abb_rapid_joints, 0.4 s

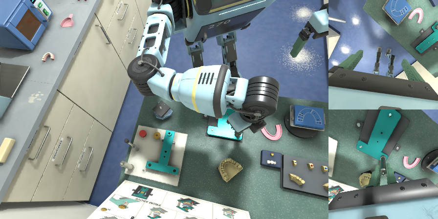R joints 126 28 -83 85 95 -100 -137, 562 -140 102, 1 1 -100, -25 97 0, 17. L joints 144 31 -81 106 -63 104 -100, 419 112 215, 0 0 -100, 0 -100 0, 110. Torso joints 377. Base. Camera 725 -340 733, -43 -4 -90, 24 96 -15
T_ROB_R: MoveAbsJ [126.5,27.9,-83.1,84.9,95.3,-100.1,-136.7], vmax, fine, tool0;
T_ROB_R: g_MoveTo 16.7;
T_ROB_L: MoveAbsJ [143.9,31.0,-81.3,105.9,-63.2,103.7,-100.1], vmax, fine, tool0;
T_ROB_L: g_MoveTo 110.0;
Set_torso [376.6];
Set_base [0.0,0.0,0.0];

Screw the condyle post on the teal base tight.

T_ROB_R: MoveAbsJ [128.0,28.0,-84.6,84.9,96.3,-99.3,-84.3], vmax, fine, tool0;
T_ROB_R: g_MoveTo 9.0;
T_ROB_L: MoveAbsJ [144.2,30.9,-81.2,105.6,-63.0,104.0,-100.1], vmax, fine, tool0;
Set_torso [373.1];
